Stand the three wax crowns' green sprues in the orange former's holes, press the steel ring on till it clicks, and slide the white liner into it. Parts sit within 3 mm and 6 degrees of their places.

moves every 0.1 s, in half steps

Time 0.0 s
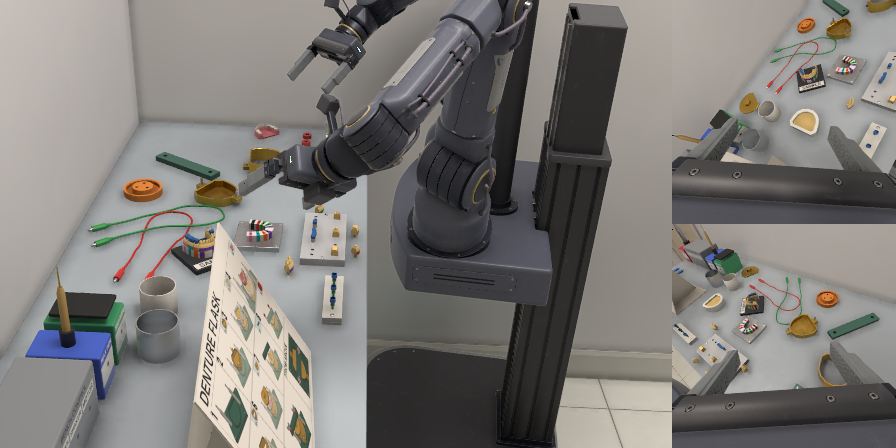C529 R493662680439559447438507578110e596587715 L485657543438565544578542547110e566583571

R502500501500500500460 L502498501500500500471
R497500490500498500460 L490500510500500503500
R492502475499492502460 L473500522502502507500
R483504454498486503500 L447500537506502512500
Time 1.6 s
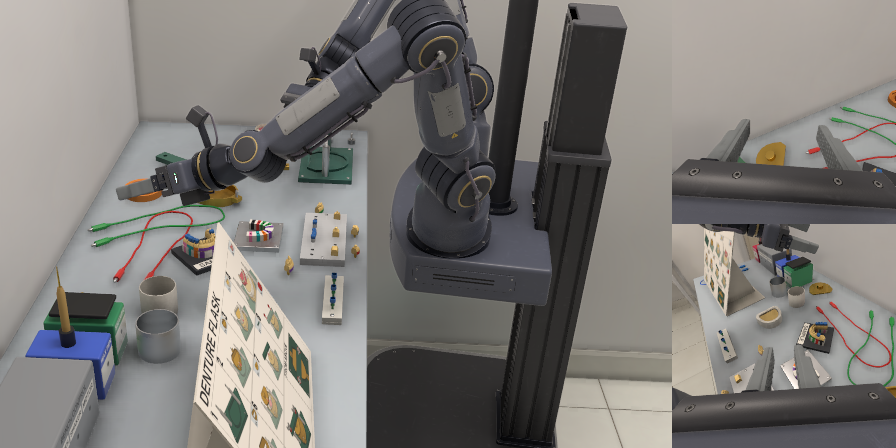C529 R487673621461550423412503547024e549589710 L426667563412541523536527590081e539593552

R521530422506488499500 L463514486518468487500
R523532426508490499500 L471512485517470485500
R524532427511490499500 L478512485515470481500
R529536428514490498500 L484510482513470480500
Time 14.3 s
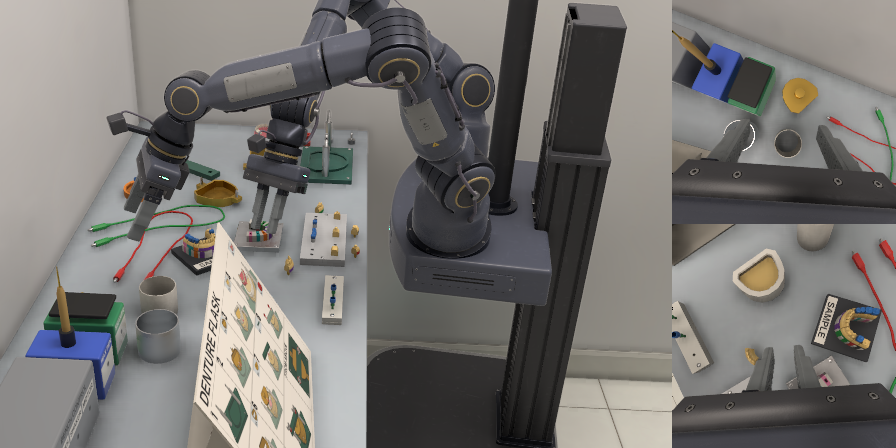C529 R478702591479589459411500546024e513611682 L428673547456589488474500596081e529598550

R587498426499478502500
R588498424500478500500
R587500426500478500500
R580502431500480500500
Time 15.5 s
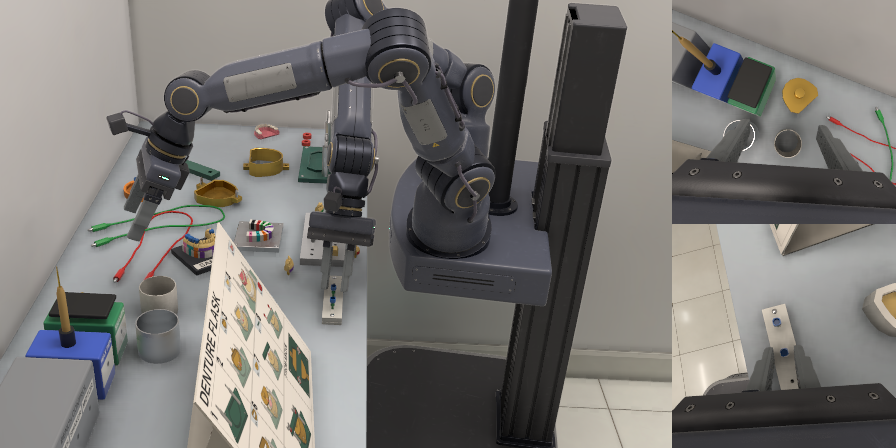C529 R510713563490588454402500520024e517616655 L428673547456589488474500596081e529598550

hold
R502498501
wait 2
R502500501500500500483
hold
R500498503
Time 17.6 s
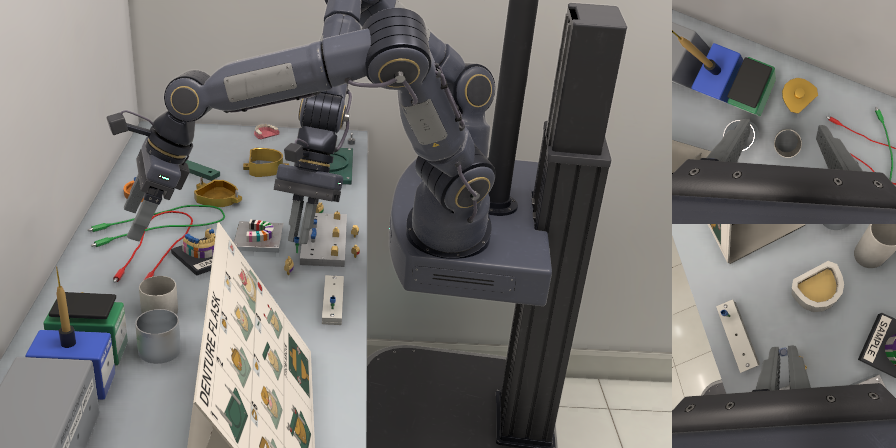C529 R490699582483588456407500536010e515609675 L428673547456589489474500596081e529598550

R421498580502522501500
R422498579502522501500
R421498577500520500500
R419498579499520502500
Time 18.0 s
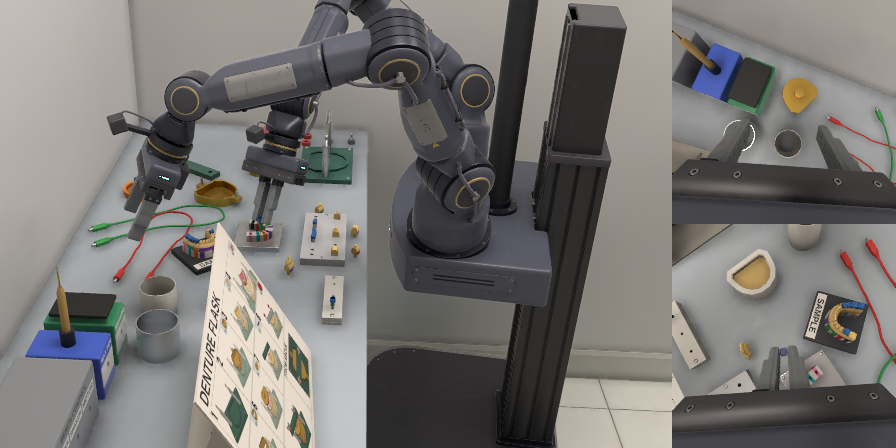C529 R475699597477588459413500549010e514610686 L428673547456589489474500596081e529598550

R423500577500520503500
R422500579502522501500
R421498580500522500500
R422498581500520500500
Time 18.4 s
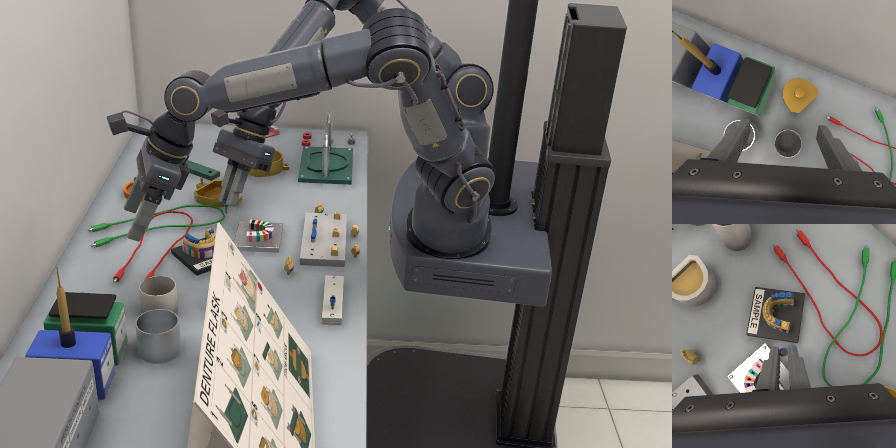C529 R457699614470588464422499562010e512612696 L428673547456589489474500596081e529598550

R425498578502520501500e492514527
R422498579502522501500e491514521
R422498579500522500500e488520521 L503498500
R422500579499520502500
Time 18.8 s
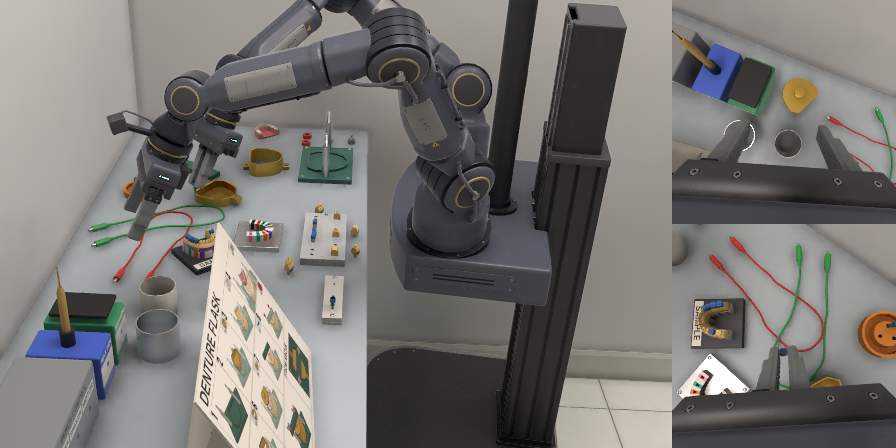C529 R440699631465588469432499574010e510616702 L428673547456589488474500596081e529598550

R424498580500520503500
R424498580502522501500
R423500577500522500500
R425502575500520500500
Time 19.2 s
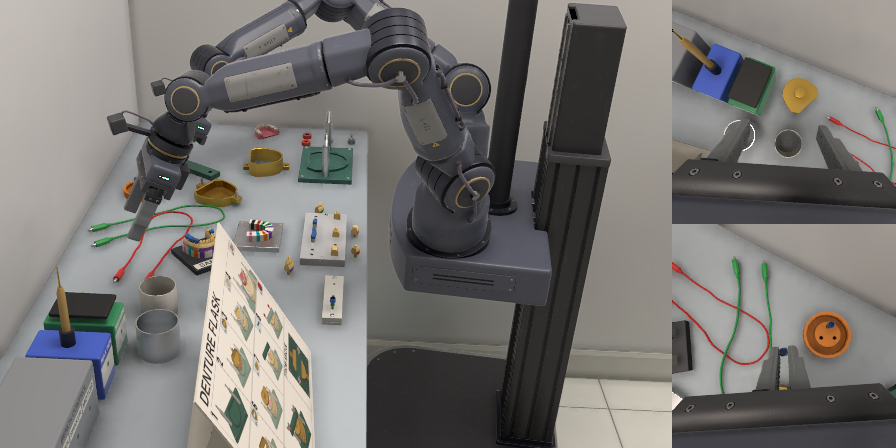C529 R423699648460588475445499584010e506622706 L428673547456589488474500596081e529598550

R435508569500518503500
R447518557500514503500
R460528544500510500500
R479534524500506500500
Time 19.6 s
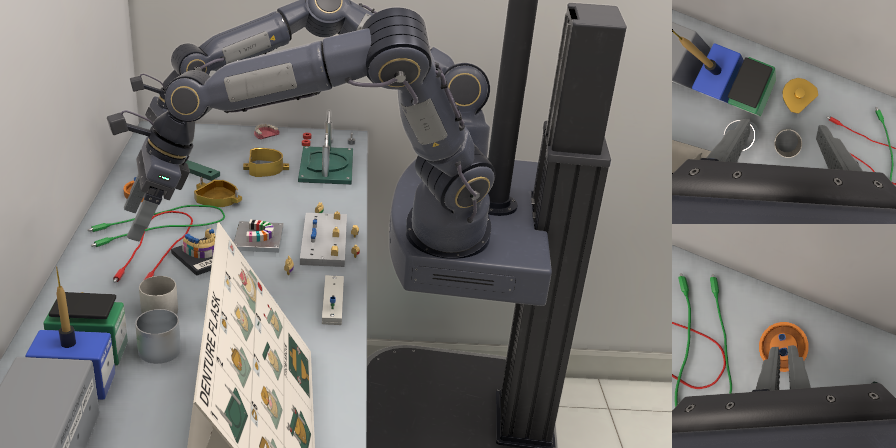C529 R409703662458588480455499589010e502631706 L428673547456589488474500596081e529598550

R494534508
R502522501
hold
R502500501
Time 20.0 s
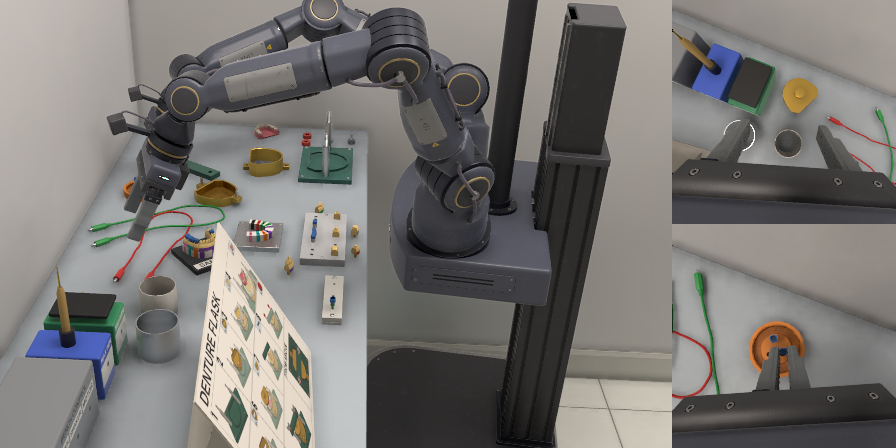C529 R407709664457588481457499590010e501634706 L428673547456589488474500596081e529598550

hold
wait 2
R503502502
R503506502
R503510502
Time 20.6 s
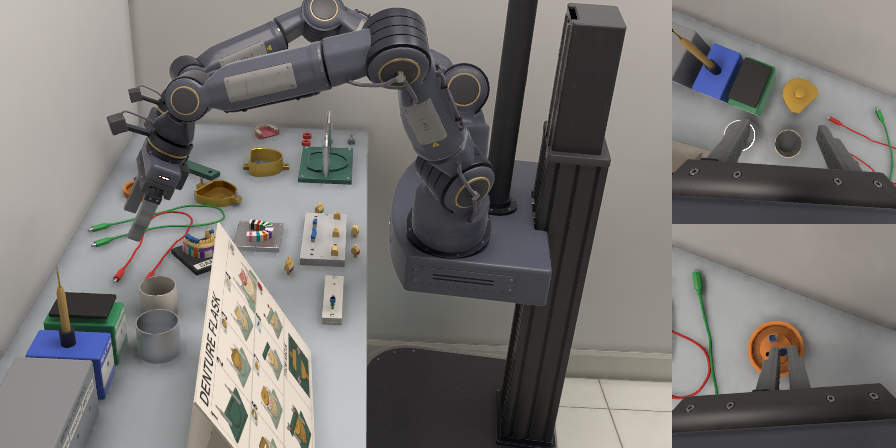C529 R407710664457588481457499590010e500634707 L428673547456589488474500596081e529598550

R504510501
R504506501
hold
hold
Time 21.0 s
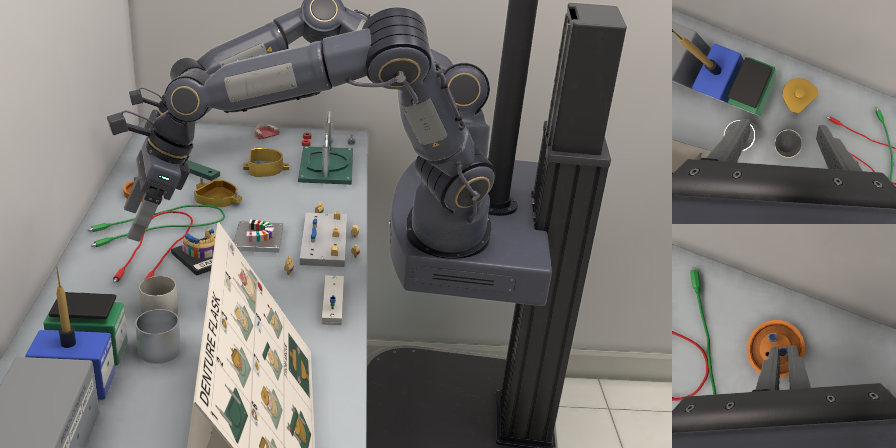C529 R407711664457588481457499590010e500635707 L428673547456589488474500596081e529598550

R502508501
R502512501
R504516501
R506520502
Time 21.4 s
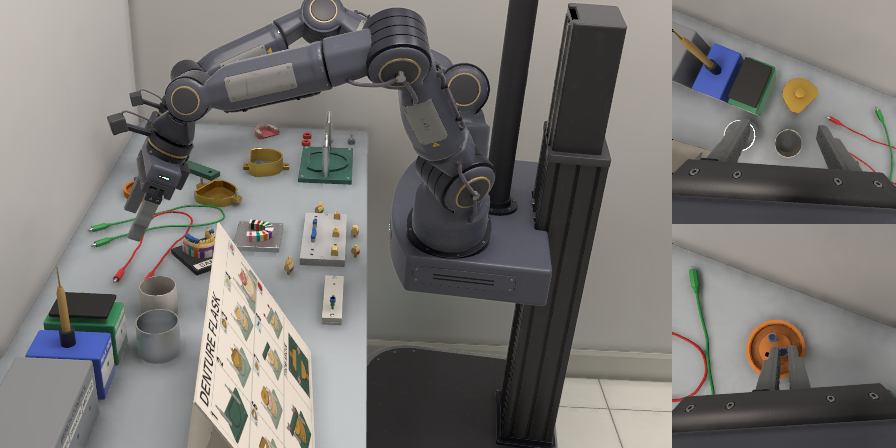C529 R407711664456588481457499590010e500635707 L428673547456589488474500596081e529598550

R506520502
hold
hold
R504506501502500497509
R504502501
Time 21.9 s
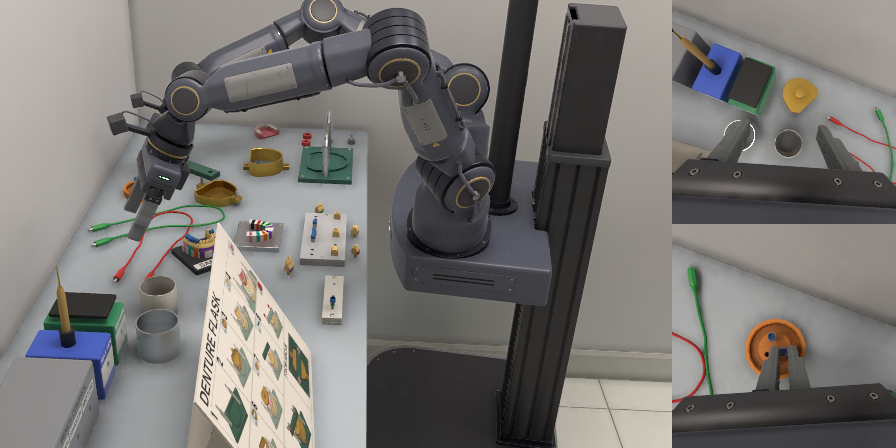C529 R407712664456588481457498590010e500635707 L428673547456589488474500596081e529598550

hold
R502500501
hold
hold
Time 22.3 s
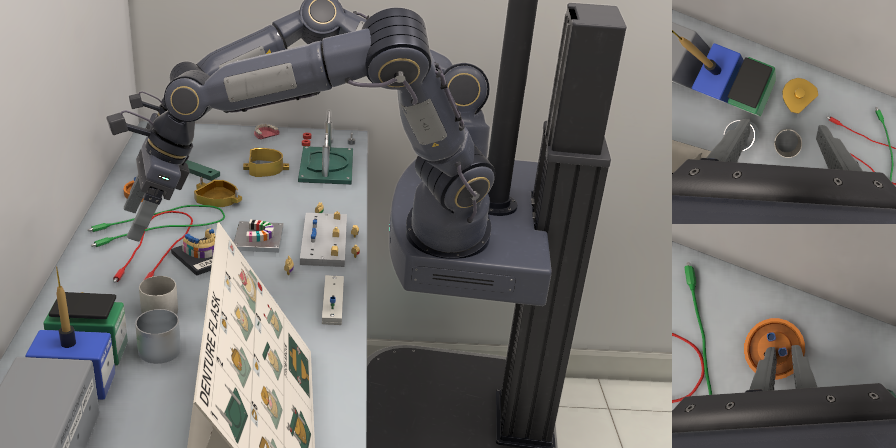C529 R407713664457588482457498590019e500636706 L428673547456589488474500596081e529598550

hold
hold
R503478500499500502505e504488495
R507458498
R519450482500496500500
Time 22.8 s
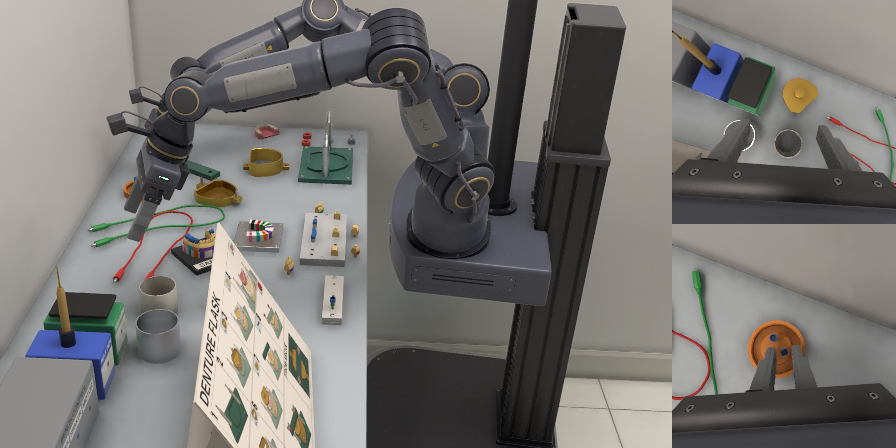C529 R407708664457588481457498590019e501633706 L428673547456589488474500596081e529598550

R537456463498492499500
R555468444500486500500
R566482430500482500500
R573492425500482500500
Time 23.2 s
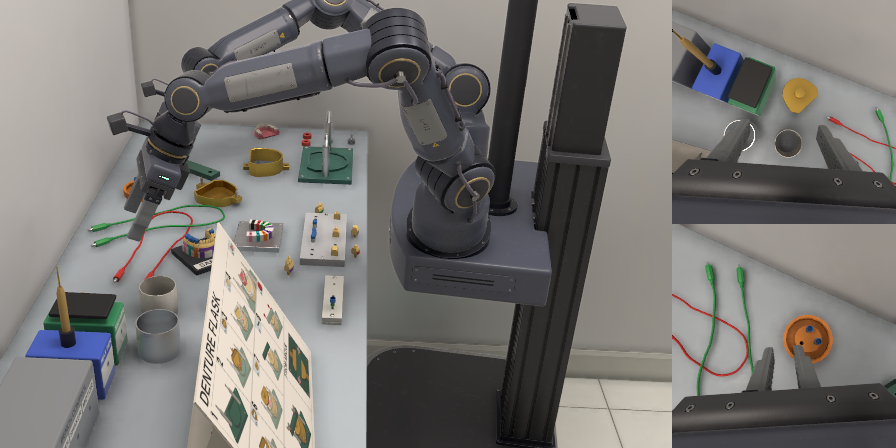C529 R418702652459588477449498586024e505624705 L428673547456589488474500596081e529598550

R578496419498480499500
R576498420498480499500
R576498420500480500500e511474470
R578498419500480500500e511474467
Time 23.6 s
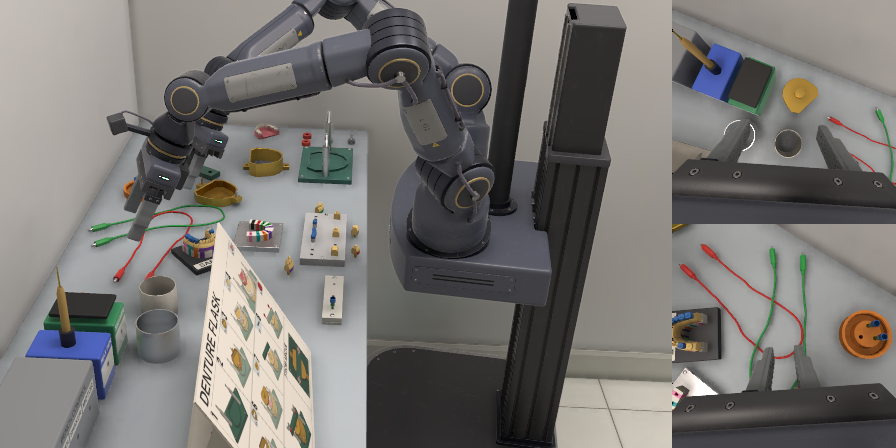C529 R434702634463588471436499577024e508618701 L428673547456589488474500596081e529598550

R578498419498480499500e508480468
R577500423498480499500e506486467
R577500423500480500500e506488464
R579498417500480500500
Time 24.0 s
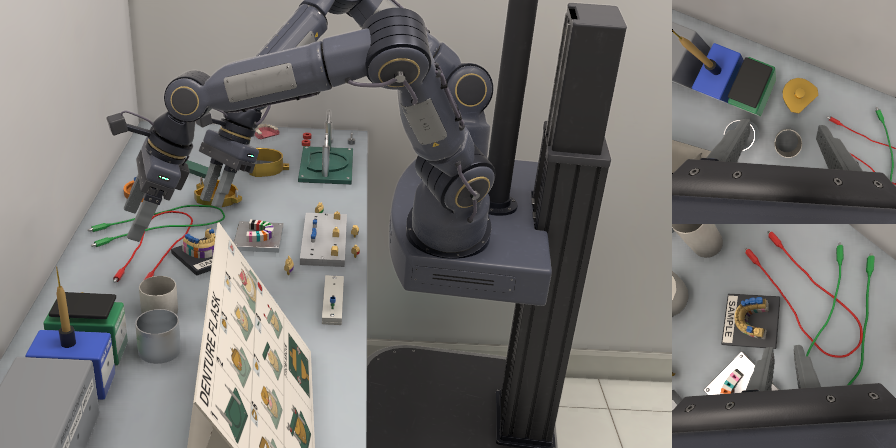C529 R451702616468588466425499567024e510613693 L428673547456589488474500596081e529598550

R576498420500480500500
R580500418500480500500
R580498418498480499500
R576498420498480499500
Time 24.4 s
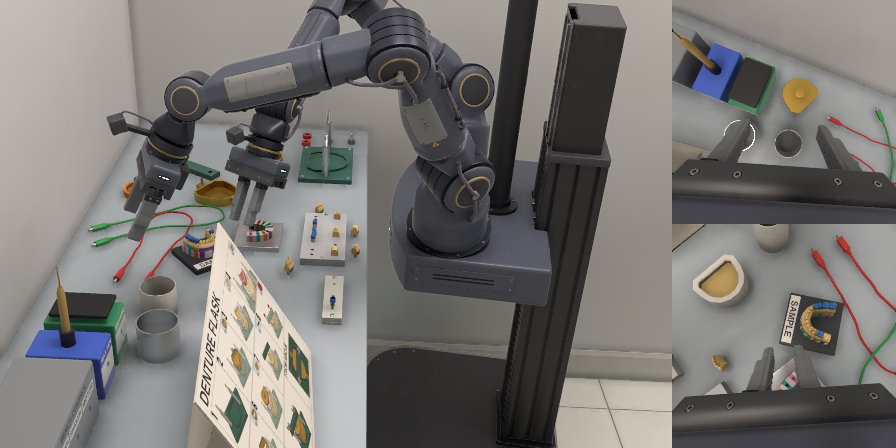C529 R467702598474588461417499555024e512612684 L428673547456589488474500596081e529598550

R578498421500480500500
R578498421500480500500
R579498420498480499500
R576498420498480499500e510506442
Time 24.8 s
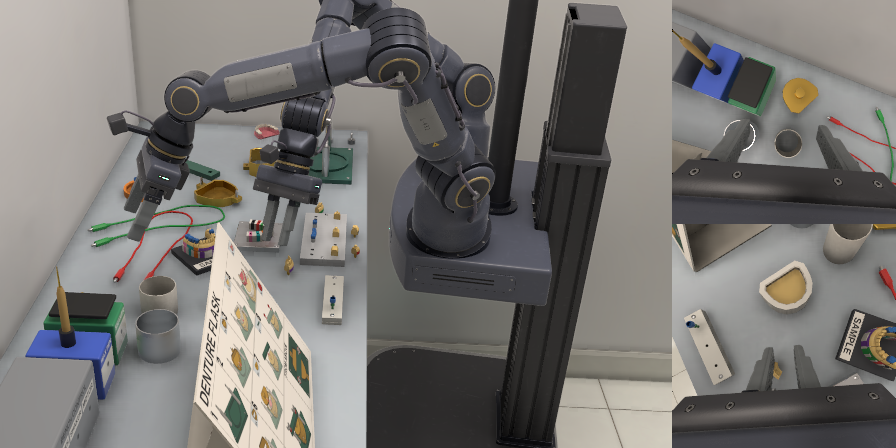C529 R484702580480588458409500542024e513612672 L428673547456589488474500596081e529598550

R575498422500480500500
R577500423499480502500
R575504425500482500500
R564508436500484500500
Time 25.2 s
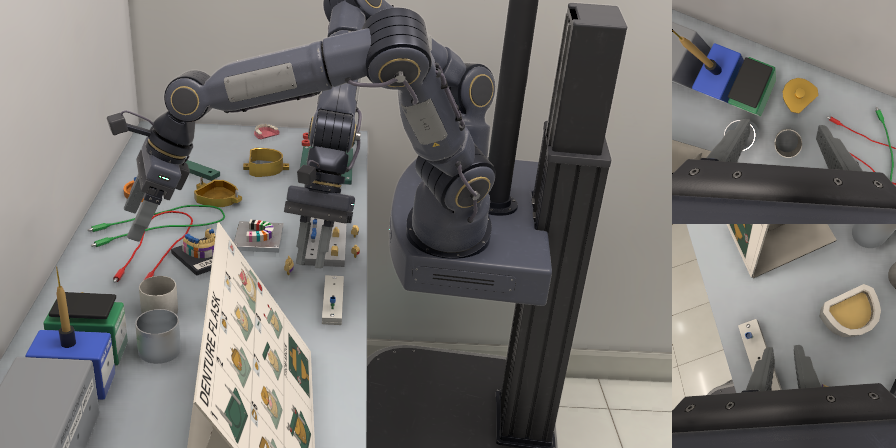C529 R500702563486588455404499528024e516614659 L428673547456589488474500596081e529598550

R555516444498486499500
R541528461497490500500
R525536479499494502500
R511538493
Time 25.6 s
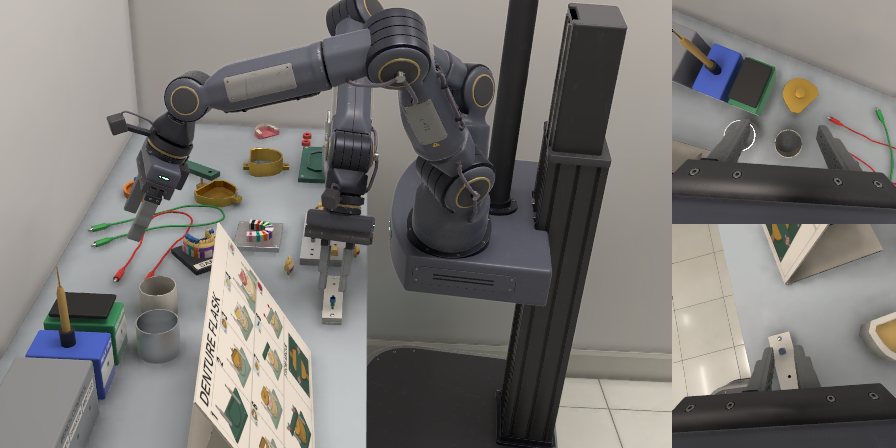C529 R509708554490588454402500520024e517619650 L428673547456589488474500596081e529598550

R504536498
R502522501
hold
R500500503
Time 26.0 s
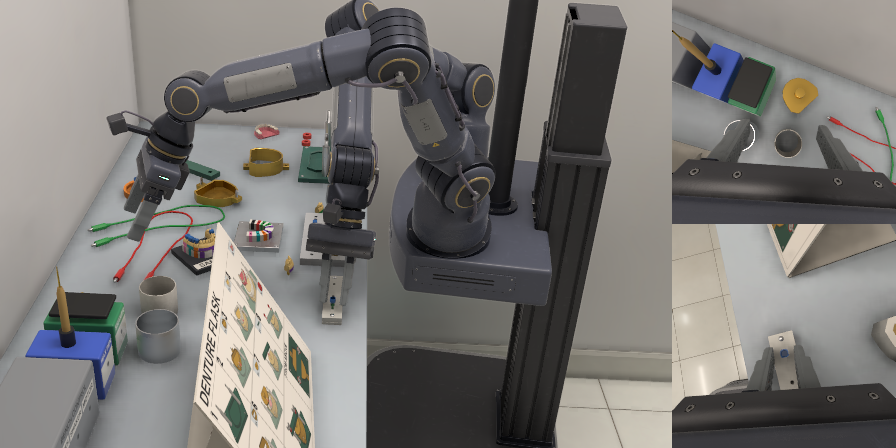C529 R509713554490588454402500520024e517621648 L428673547456589488474500596081e529598550

hold
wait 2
R502498501500500500483
hold
hold
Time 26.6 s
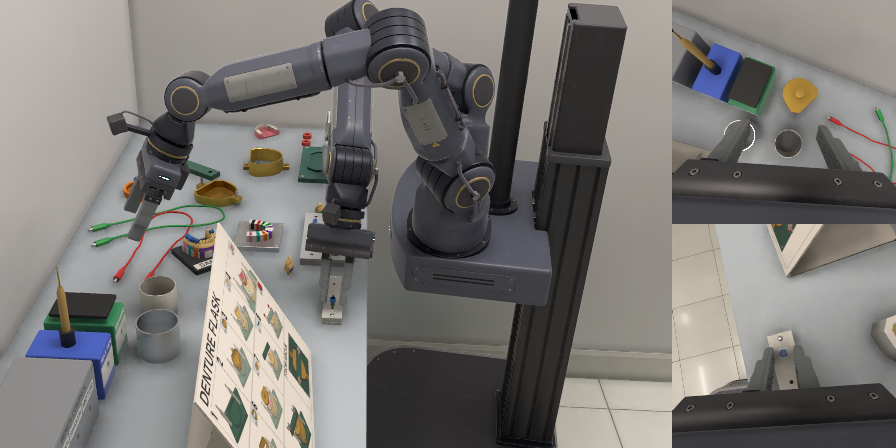C529 R509713554490588454402500520016e517621648 L428673547456589488474500596081e529598550

hold
hold
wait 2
R500480503
R499458504
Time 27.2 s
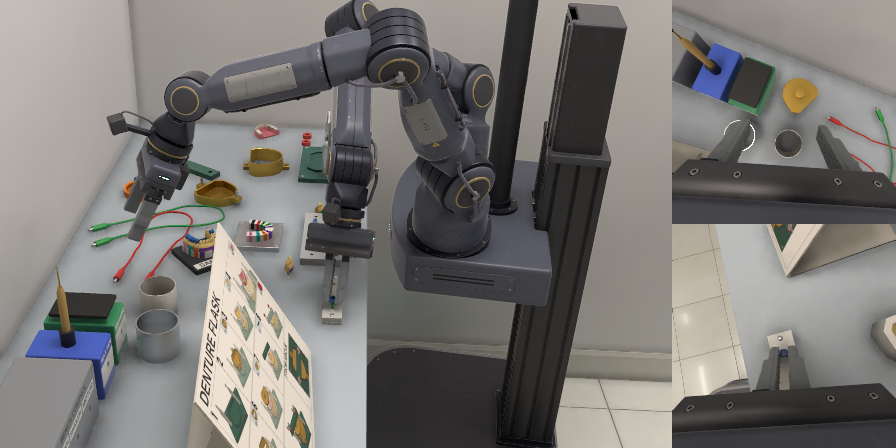C529 R509712554490588454402500520010e517621649 L428673547456589488474500596081e529598550

R488444516500508500500
R472442532500516500500
R452454551500524500500e509462540
R439472564500530500500e508466542
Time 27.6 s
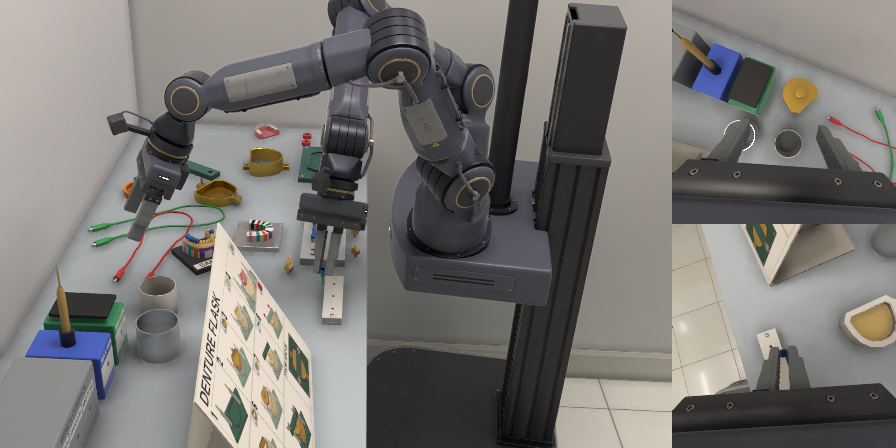C529 R503701560485588455405500531010e518614656 L428673547456589488474500596081e529598550

R432486569500534500500e507472539
R429494574500536500500e505476535
R427498575500536500500e505480532
R430498575500536500500
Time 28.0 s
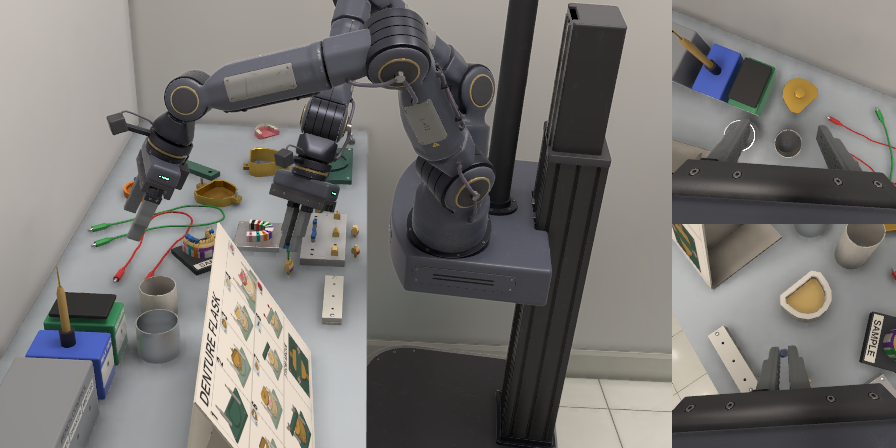C529 R487699576474588460416500554010e520608665 L428673547456589488474500596081e529598550

R430500575500536500500
R430498575500536500500 L503498500
R429498576500538500500 L509508492500492500500
R430498575502536501500 L514520483500484500500
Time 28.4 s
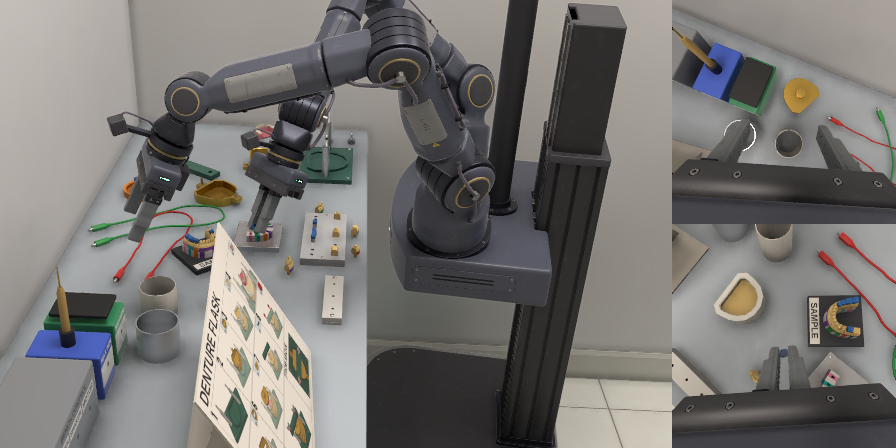C529 R471699592465588468434501575010e520606671 L428674546457589488472500596081e529598550

R429498576502536501500 L518530471500476500500
R432498576500536500500 L523538465500470500500
R431498578499538502500 L527542460500466500500
R432498576499536502500e495504506 L526542462500468500500
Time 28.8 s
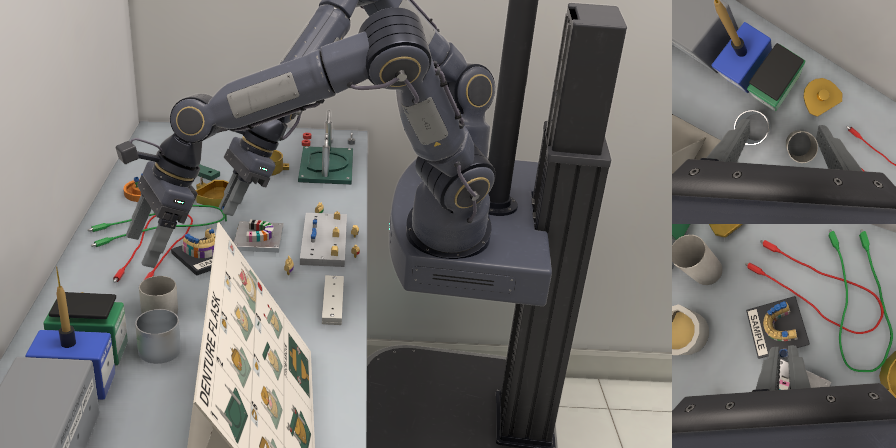C529 R456699608458588479457501590010e519605675 L433682538460589479452499588081e528598550

R431498578502536501500 L524544460500468497500
R432498576500536500500 L523544462500472497500
R433500575500536500500 L519540469500478500500
R431498578500538500500 L517540472500482500500
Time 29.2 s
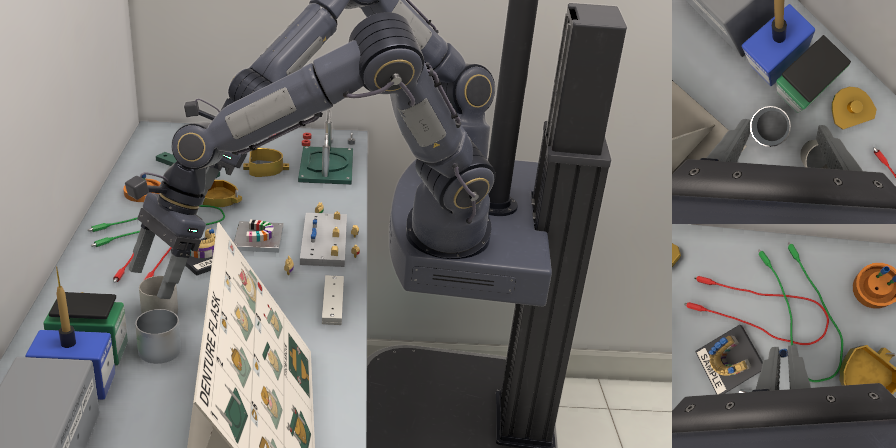C529 R440699625454588492483501599010e517608677 L437692530466590472435500576081e525600550

R432498576500536500500 L512536479500488500500
R435498576502536501500 L507530485500492500500
R433498577502536501500 L506528489
R433500577500536500500 L505524491
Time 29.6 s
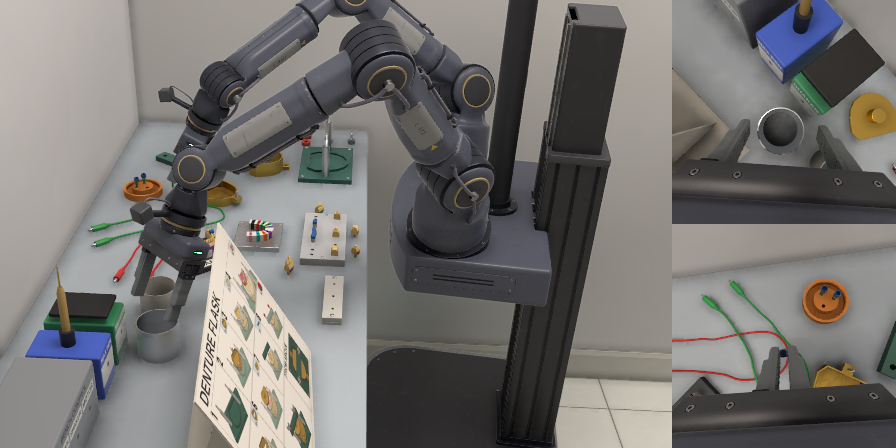C529 R425699641453588505511500599010e511613678 L438699526469590470430500572081e522603549

R437504573499534502500 L504512495
R441508571500534503500
R452518557500528500500e472546490
R462528544500520500500
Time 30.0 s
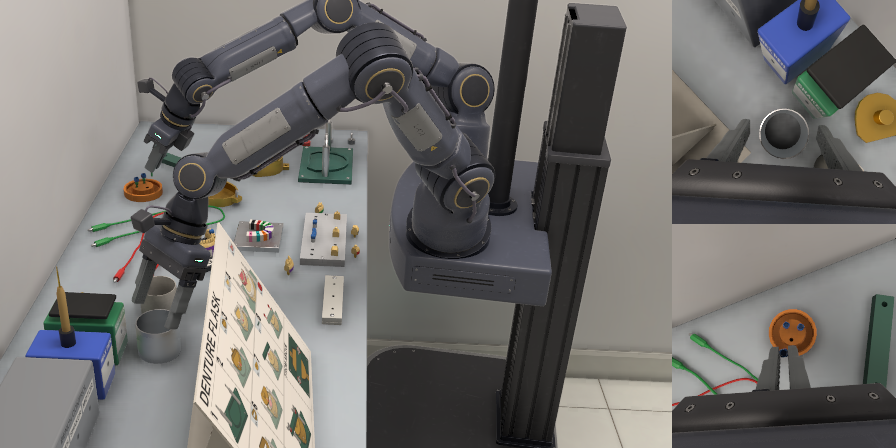C529 R412702656456588516534501594010e505623678 L439701525469590470430500572081e522603548

R480536525502510501500
R495536509
R502520501
R503506502
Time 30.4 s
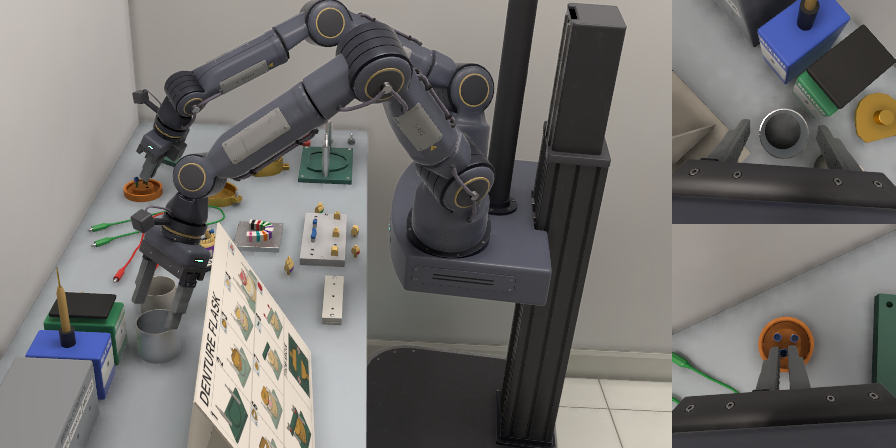C529 R409709659456588518539500592010e502628677 L439701525469590470430500572081e522603548

hold
hold
hold
R503502500
R502508501
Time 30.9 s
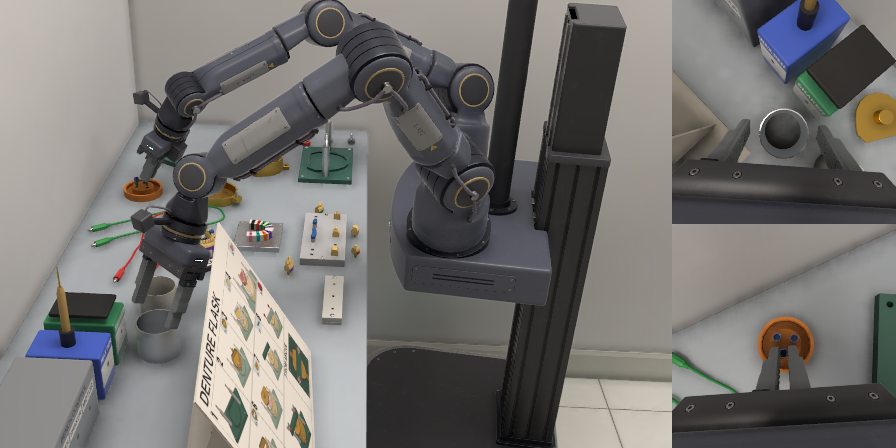C529 R409709659456588518539500592010e502628677 L439701525469590470430500572081e522603548

R503512502
R503510502
R503506500
hold
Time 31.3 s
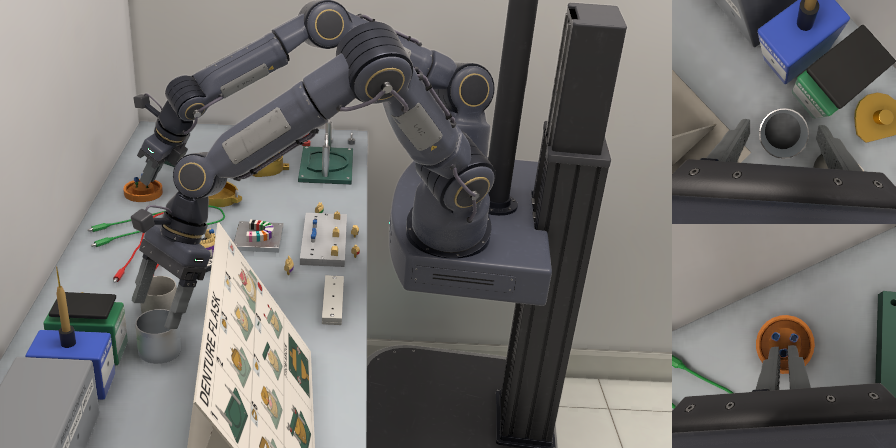C529 R409711659456588518539500592010e502629677 L439701525469590470430500572081e521603548

hold
hold
R504506501498500499500
R504510501497500498500
R504514501
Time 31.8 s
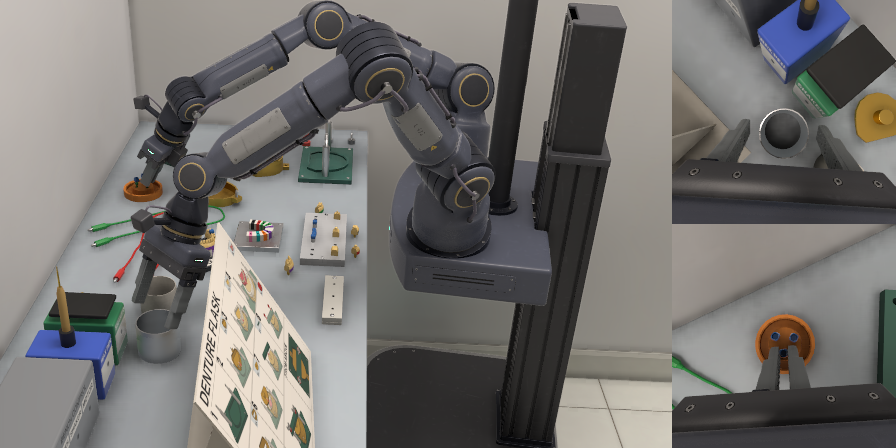C529 R409712659456588518539501592010e501629677 L439701525469590470430500572081e521603548

R504518501
R504516501
hold
hold
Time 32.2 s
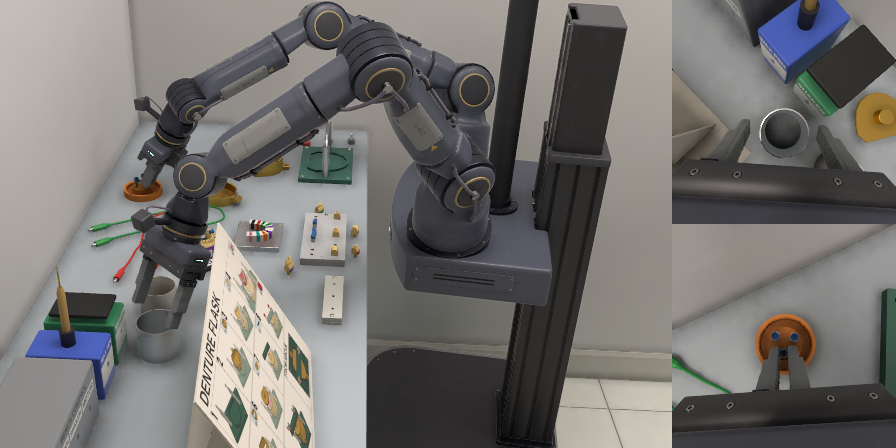C529 R409713659456588517539501592010e501629677 L439701525469590470430500572081e521603548

R504508501500500497510
R504502501
hold
hold
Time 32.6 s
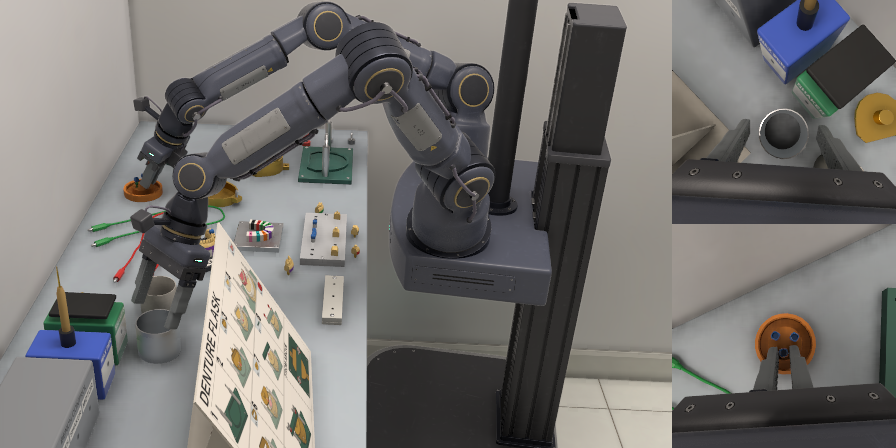C529 R410713659457589517539501592019e501630677 L439701525469590470430500572081e521603548

hold
hold
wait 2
R502478501500500500540 L502506501
R503458502500500500540 L500516503
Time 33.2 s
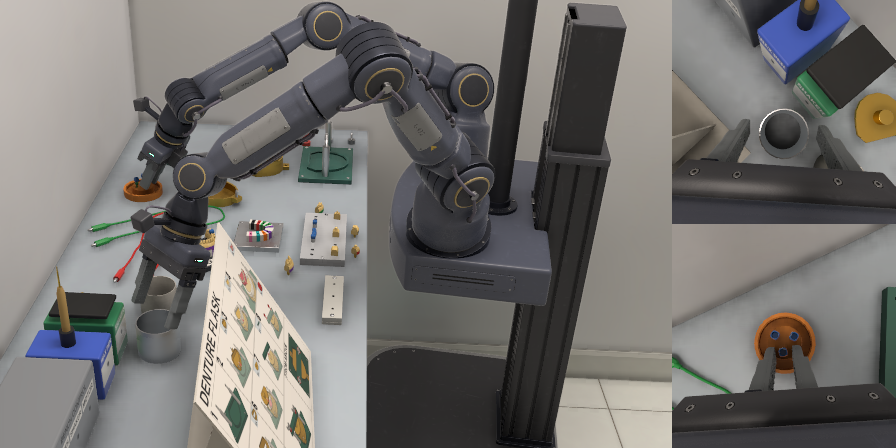C529 R410712659457589517539501592020e501629677 L439702525469590470430500572081e521603548

R510438510500498500540 L500520503
R521434522500496500540 L502516501
R537440540500494500540 L504516501
R554452558498490499540e544430550 L503518502
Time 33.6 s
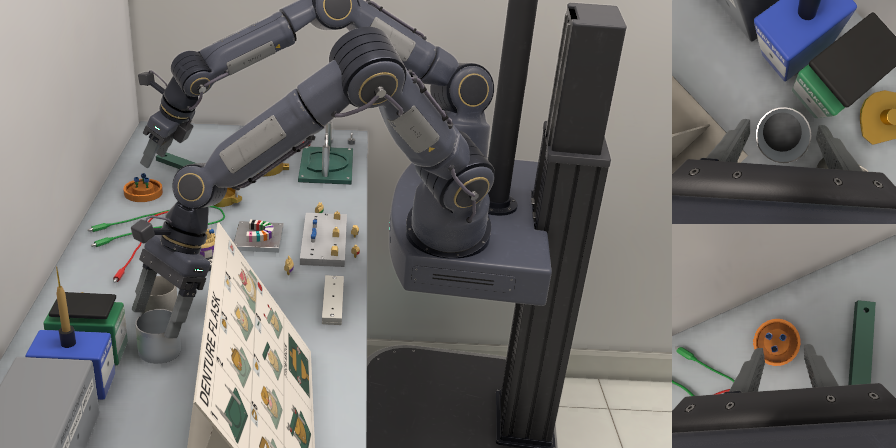C529 R414699663457589516536501593055e507619683 L439706526469590470430500572081e519605548

R562468570500488497540 L502518501
R567476576500486497540 L502518501
R570480576500486500500 L502518501
R568480575500486500500 L502516501
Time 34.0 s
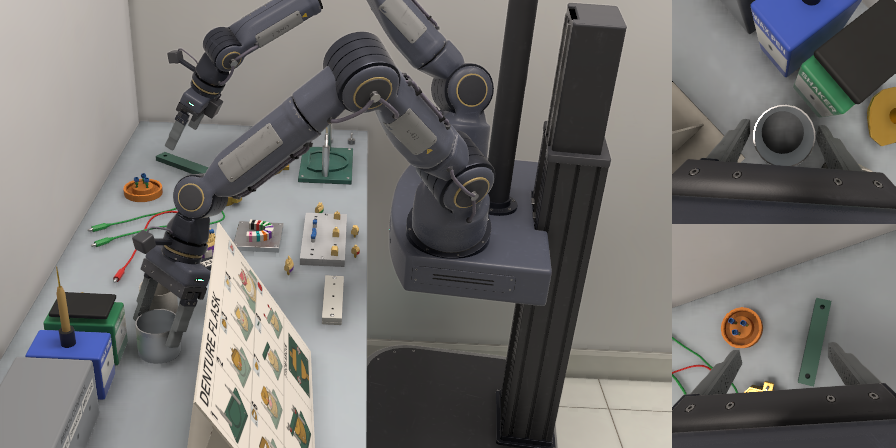C529 R426693677456589512528500596105e519605697 L439710526469590470430500572081e517607548

R570480576500486497500 L503508500
R570480576500486497500
R565480572500488497500
R560482566500488497500 L502498501
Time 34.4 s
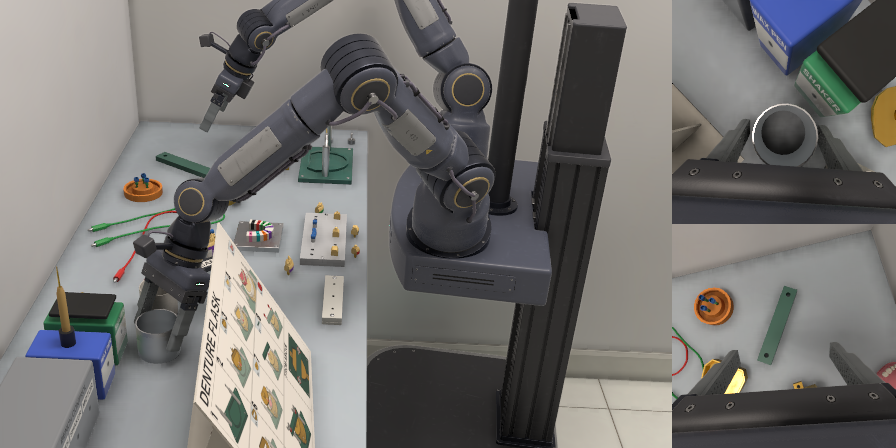C529 R442689695456589507516500599109e533597711 L439712526469590470430500572081e516608548

R549488551500490500500
R534492535500494500500
R516494518
hold
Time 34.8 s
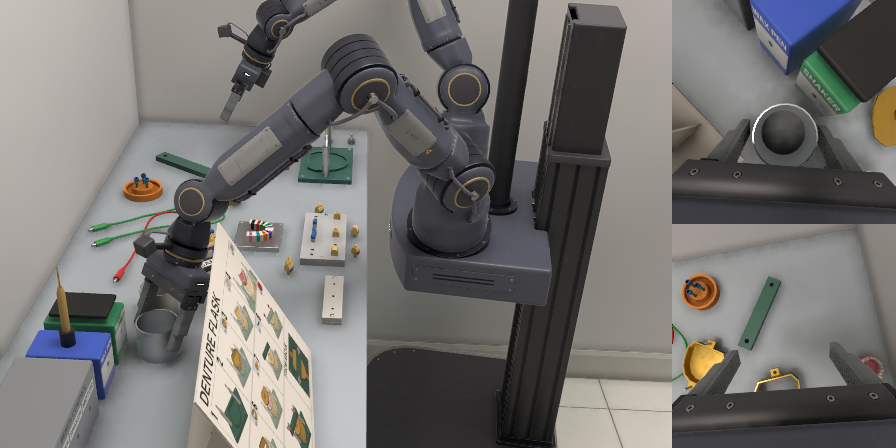C529 R449687703456590505511500599109e541594717 L439712526469590470430500572081e516608547

hold
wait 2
L502498501500500500460
L502498501500500500460
L502498501499500502460
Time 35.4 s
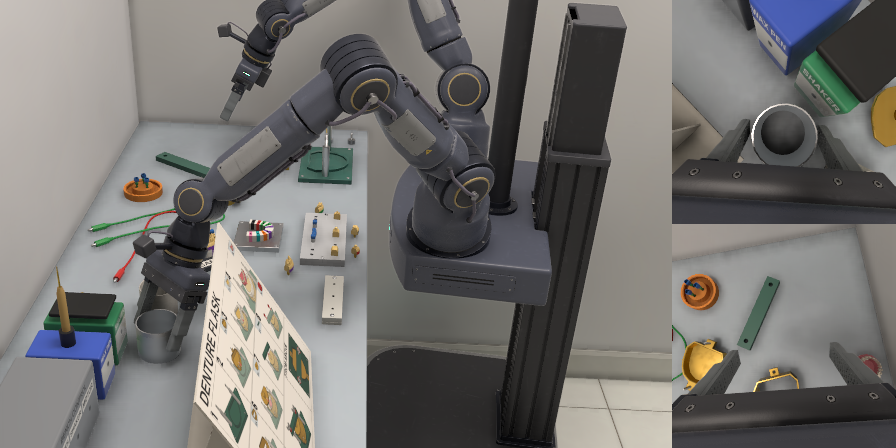C529 R449687703456590505511500599109e541595717 L439712526469590470430500572081e516608548

hold
L502498501500500500460
L502498501500500500460
L502498501500500500490
L502498501500500500490
L502498501500500500490
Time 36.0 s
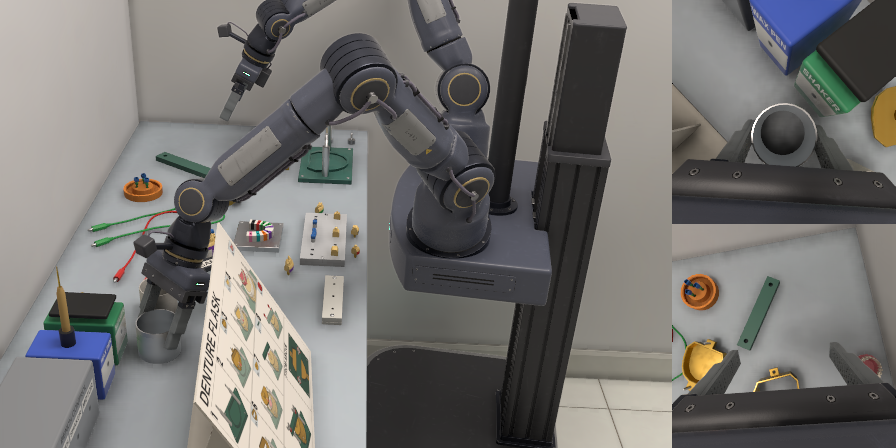C529 R449687703456590505511500599109e541595717 L439712526468590469430500572068e516607548

hold
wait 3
L502478501
L502456501
L502434501
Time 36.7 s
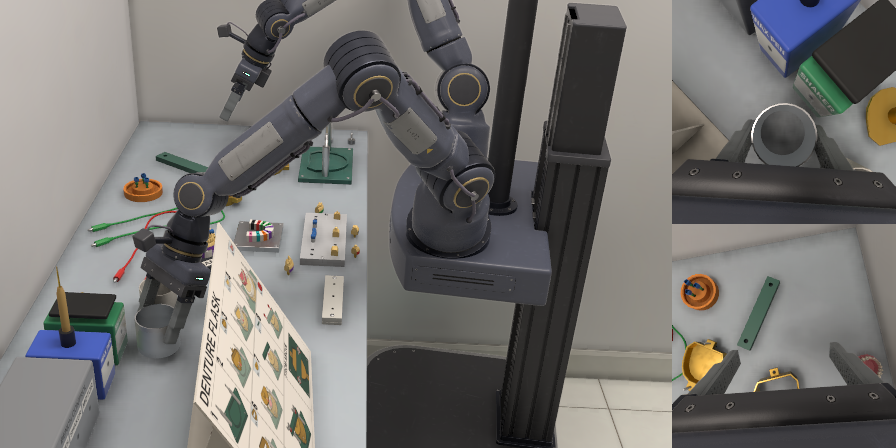C529 R449687703456590505511500599109e541595717 L438708526469590469430500572068e518606548

L501428508500502500500
L494436533500508500500
L484452562500514500500
L479472588500520500500
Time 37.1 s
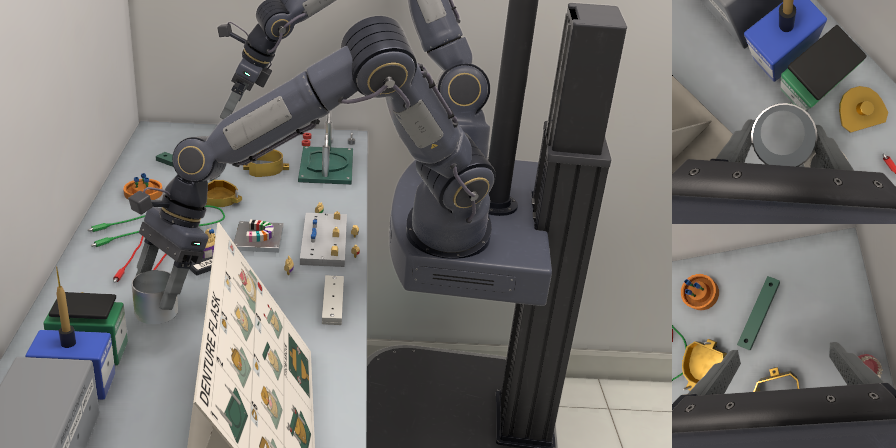C529 R449687703456590505511500599109e541595717 L437695533467590471434500575068e523601550

L476490601500524500500
L475498605500526500500
L474498607500526500500
L477498607500526500500
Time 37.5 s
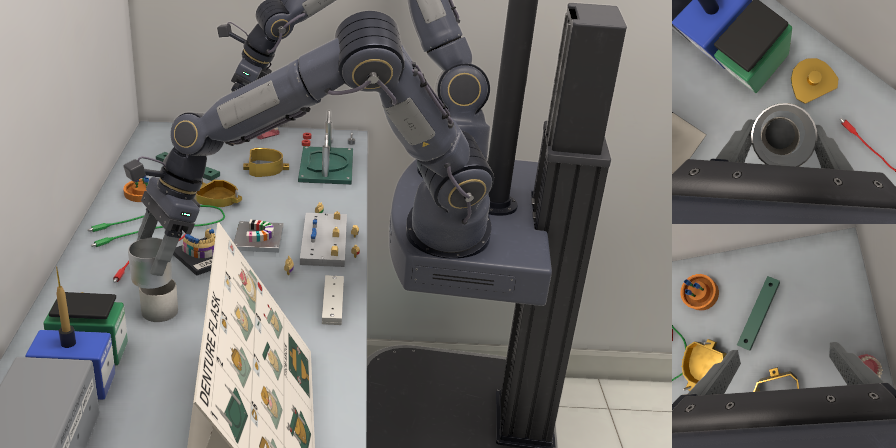C529 R449687703456590505511500599109e541595717 L431694555462590478450500586068e519601554

L477498607500526500500
L474496607502526501500
L474498607502526501500
L475496608499526502500
